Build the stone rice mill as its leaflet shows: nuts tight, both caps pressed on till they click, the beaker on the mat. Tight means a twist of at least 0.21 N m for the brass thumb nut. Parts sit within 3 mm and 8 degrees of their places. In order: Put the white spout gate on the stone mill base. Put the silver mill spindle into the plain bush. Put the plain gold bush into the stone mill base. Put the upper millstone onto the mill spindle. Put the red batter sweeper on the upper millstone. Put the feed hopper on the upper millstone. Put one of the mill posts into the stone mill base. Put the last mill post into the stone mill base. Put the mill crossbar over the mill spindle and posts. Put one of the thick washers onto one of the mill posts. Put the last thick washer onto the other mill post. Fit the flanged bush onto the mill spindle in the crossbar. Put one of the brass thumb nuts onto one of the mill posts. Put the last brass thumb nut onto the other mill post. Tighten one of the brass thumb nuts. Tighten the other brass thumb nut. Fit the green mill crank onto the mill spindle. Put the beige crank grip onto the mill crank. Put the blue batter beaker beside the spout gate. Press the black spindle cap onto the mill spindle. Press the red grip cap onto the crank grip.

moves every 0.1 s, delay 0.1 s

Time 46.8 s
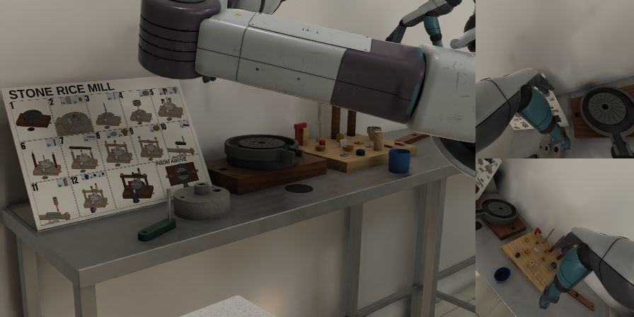C515 R621535655500600500416500554119t521486652i530630654m506630655e722561634 L499538588500600501584501446119t522514652i530370654m506370654e478510469

hold
R500498500 L500498500e499506503
R501492500e496497502 L501492500e499512506
R501485500e494492503 L501485500e499514509
R501479500e494486503 L500478500e501509510
R500474499e495479503 L500473500e503503511
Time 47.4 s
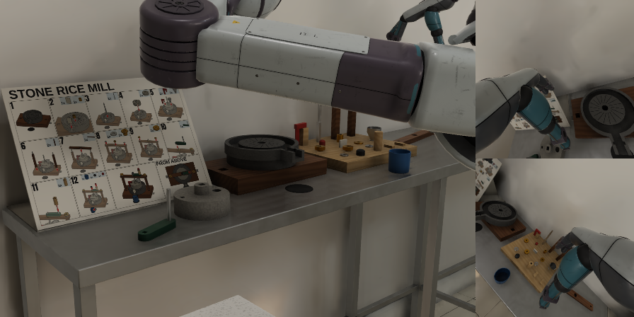C515 R621531655500600500416500554119t521486652i530630654m506630655e721560635 L499534588500600501584501446119t522514652i530370654m506370654e478513471

R500469499e495475504 L500469499500500501500e504499511
R500470500e496475504 L500470500e504496510
R500472500500500500500e497476502 L501473500e504493509
R500476500e498478501 L500477500e504491507
R500476500e499478501 L500476500e504490506
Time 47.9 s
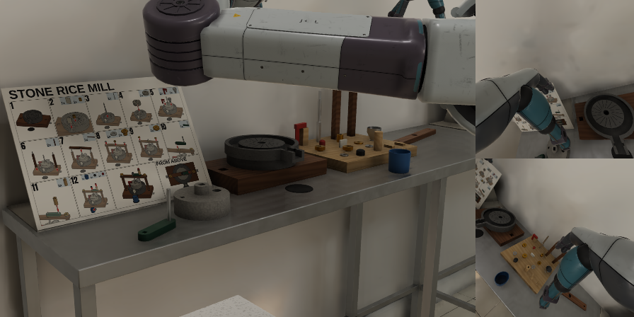C515 R621516655499600500416500554119t521486652i530630654m506630655e718548637 L499519588499600501584501446119t522514652i530370654m506370654e480512476

R500477500e499479501 L500477500e504490506
R500476500e498479501 L501478501e505491507
R500477500e498480501 L500478500e505492507
R500478500e498480500 L500478500e506492507
R500479500e498481500 L500480500e506494507
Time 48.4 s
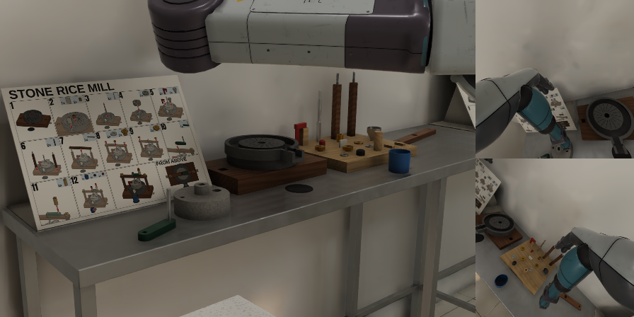C515 R621505655499600500416500554119t521486652i530630654m506630655e717537637 L499507588499600501584501446119t522514652i530370654m506370654e482508479

R500483501e498485499 L500484501e507498507
R500490501e497491499 L499491501e507506508
R499498501e497498500 L499499501499500499500e506512509
hold
hold
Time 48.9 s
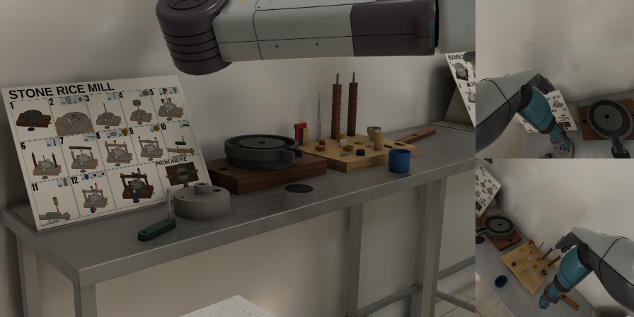C515 R621499655500600499416500554119t521486652i530630654m506630655e716531637 L499503588500600501584500446119t522514652i530370654m506370654e485509482

hold
hold
hold
L500500500 B500502494
B501508480
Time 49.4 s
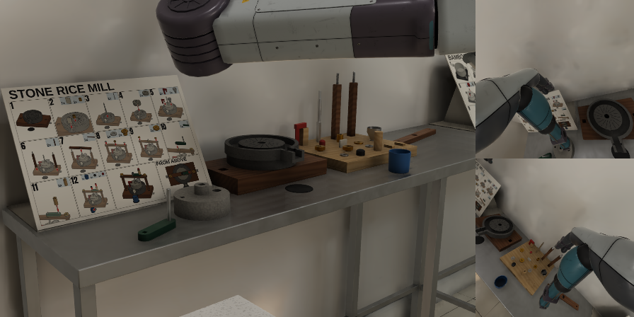C515 R621499655500600500416500554119t521486652i530630654m506630655e716531637 L499502588500600501584500446119t522514652i530370654m506370654e485509483

B503515461
B504522445
B504526434
B505528430
R500499499 B505527431
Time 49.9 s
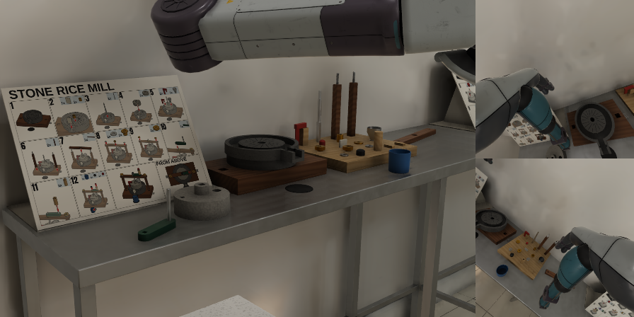C515 R640499651499600500424500565119t521486652i530630654m506630655e731531620 L510503602500600500576500435119t522514652i530370654m506370654e481509499

B504524440
B503519453
B502511471
hold
hold
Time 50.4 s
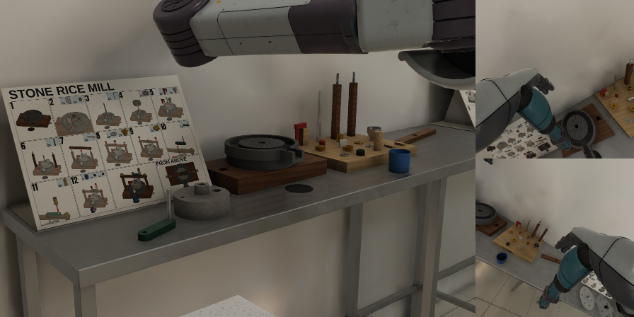C515 R664499640499600500438499578119t521486652i530630654m506630655e747531593 L527502617500600500562500421119t522514652i530370654m506370654e479509522

hold
hold
hold
hold
hold
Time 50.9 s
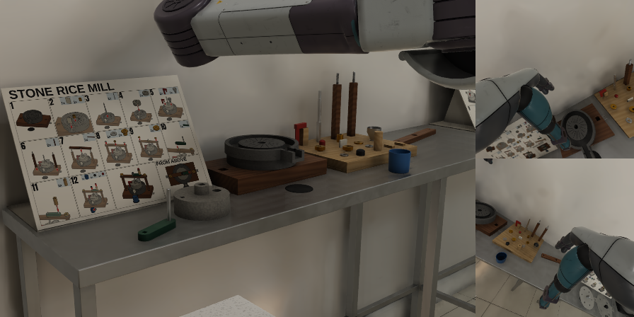C515 R664499641499600500438500578119t521486652i530630654m506630655e748531593 L527502617500600500562500422119t522514652i530370654m506370654e480509522

hold
hold
hold
R499500500
R497500500
R495501500500499500500
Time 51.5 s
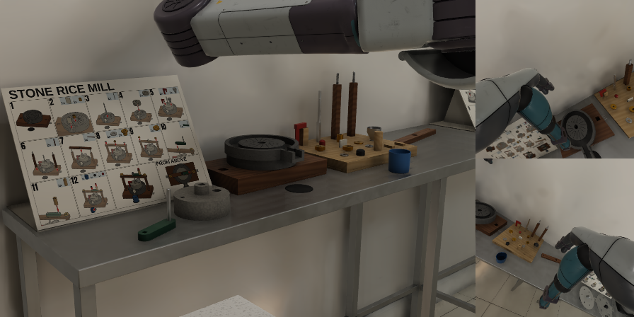C515 R664499641499600500438500578119t521486652i530630654m506630655e748531593 L527502617500600500562500422119t522514652i530370654m506370654e480509522

R493501501e497500504
R491501501500498500500e496501505
R489501501500498501500e494500506
R488501501501498501500e495499505
R487502501501498501500e495499505
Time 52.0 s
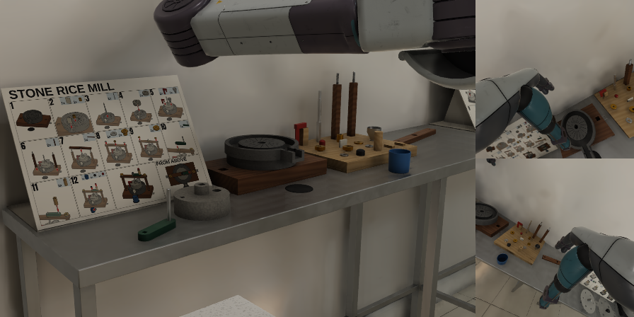C515 R660499641499600500436500577119t521486652i530630654m506630655e747530595 L527502617500600500562500422119t522514652i530370654m506370654e480509522

R485502501501497500500e496498506
R483502501500497500500e494497508
R481502501500497501500e494497508
R480502500501497501500e494497507
R479503500501496501500e493498508
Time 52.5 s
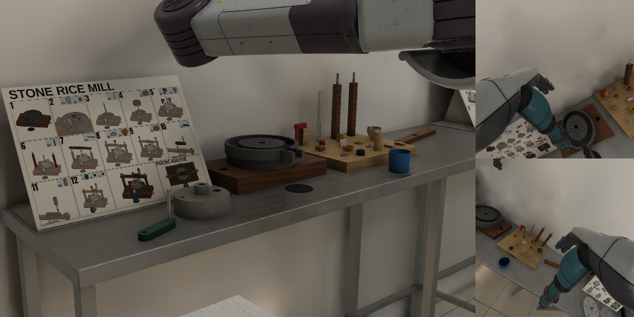C515 R652500641499600501432499574119t521486652i530630654m506630655e744529598 L527502617500600500562500422119t522514652i530370654m506370654e480509522

R479502499501496501500e493497508
R477502499500496501500e493496509
R476502499501496501500e492495509
R476503499501496501500e492496509
R476504498501496501500e492496509
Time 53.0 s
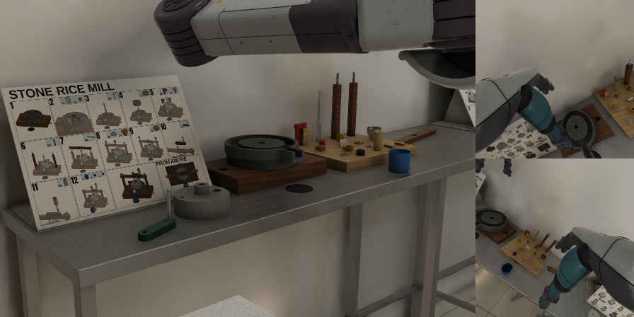C515 R641501641498600502428497569119t521486652i530630654m506630655e741526602 L527502617500600500562500422119t522514652i530370654m506370654e480509522

R476504497500496501500e492495509
R476504496501495501500e491495509
R476504496501495501500e490493509
R476505496501496500500e492494509
R476504496501496500500
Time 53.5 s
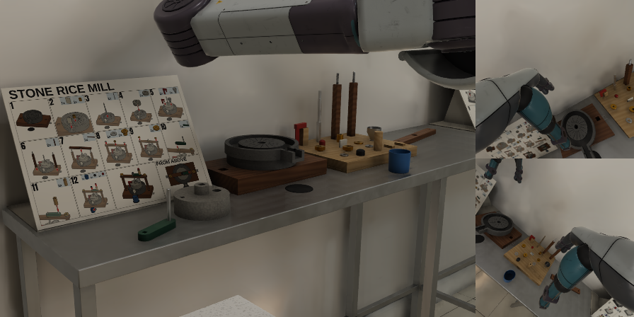C515 R629503639498600503422496563119t521486652i530630654m506630655e737522607 L527502617500600500562500422119t522514652i530370654m506370654e480509522

R477505495501496501500
R478505495500496501500e493492507
R478506495500496501500e495491506
R480506495501496500500e496488505
R481507494501497500500e498488504
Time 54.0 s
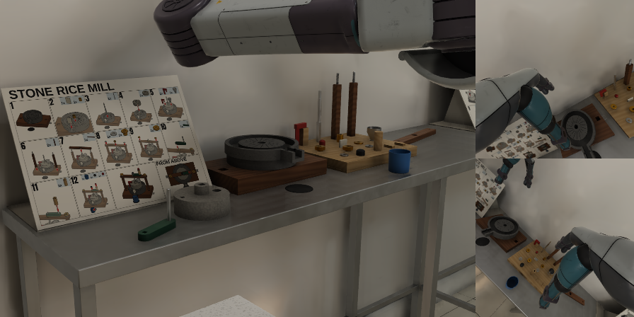C515 R617506637498600504418496558119t521486652i530630654m506630655e734517611 L527502617500600500562500422119t522514652i530370654m506370654e480509522

R482508494500497500500e497488504
R483508495500497500500e499488503
R485508495500497500500e500487502
R486508495e502487501
R487509495500498501500e502489500
